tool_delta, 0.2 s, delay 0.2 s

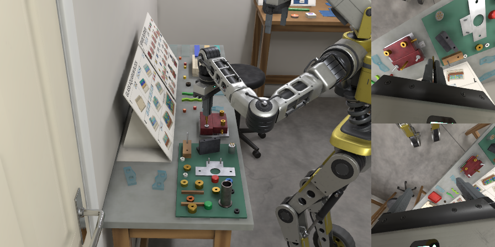R 349 526 1572, 0 100 0, -62 0 -78, 110. L 85 750 1303, 0 100 0, -62 0 -78, 4. Camera 889, 1 52 85, 100 -1 0

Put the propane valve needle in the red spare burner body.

R500500500 L504416499501500500496
